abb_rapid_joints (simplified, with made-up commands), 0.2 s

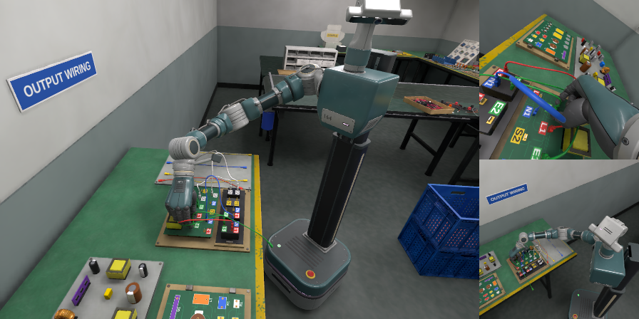R joints 62 23 -55 61 77 -59 -16, 692 -41 846, -8 17 -98, 74 67 5, 4, tips 16 33 125, 16 60 125, 6 43 73, -10 40 65, -21 40 57. Torso joints 653. Base. Camera 942 457 1425, -55 -64 -54, -78 62 5
MoveAbsJ [61.8,23.5,-55.2,60.6,77.1,-58.9,-16.5], v10, fine, tool0;
g_MoveTo 4.1;
Set_thumb [16.1,32.8,124.6];
Set_index [15.7,60.4,125.4];
Set_middle [6.5,43.4,72.8];
Set_ring [-10.1,40.1,64.8];
Set_little [-21.4,39.8,56.8];
Set_torso [653.3];
Set_base [0.0,0.0,0.0];

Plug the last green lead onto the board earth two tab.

MoveAbsJ [61.8,23.5,-55.1,60.6,77.1,-58.9,-16.5], v10, fine, tool0;
g_MoveTo 4.6;
Set_thumb [14.9,33.0,124.5];
Set_index [15.8,60.5,126.1];
Set_middle [6.5,43.3,75.1];
Set_ring [-10.2,40.4,65.5];
Set_little [-21.4,39.6,58.3];
Set_base [-0.1,0.0,0.0];
